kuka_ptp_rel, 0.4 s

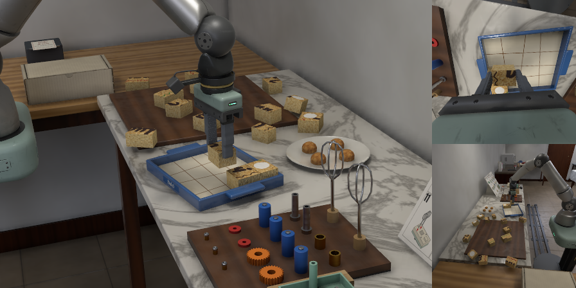R joints 25 38 -17 94 14 51 -61, 482 -335 896, 0 1 -100, -22 98 1, 50. Torso joints 488. Base. Camera 112 -1575 1441, 26 89 -38, 95 -30 -5

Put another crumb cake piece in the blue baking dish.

PTP_REL {A1 2.89, A2 1.19, A3 0.34, A4 -0.89, A5 0.18, A6 -0.25, A7 -3.36}
GRIP(49.1)
